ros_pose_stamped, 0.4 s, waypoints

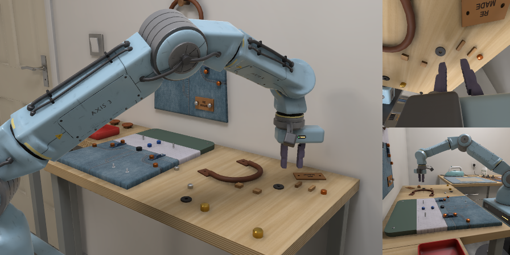R 630 -287 65, 0 0 -100, 65 -76 0, 25. Camera -172 -667 393, 74 62 -27, 64 -77 -1
pose: {position: {x: 0.6299, y: -0.2869, z: 0.0646}, orientation: {x: -0.937, y: -0.348, z: 0.000, w: 0.001}}
gripper: {position: 0.0255}

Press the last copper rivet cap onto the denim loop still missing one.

pose: {position: {x: 0.6482, y: -0.3597, z: 0.0461}, orientation: {x: -0.910, y: -0.415, z: -0.002, w: -0.002}}
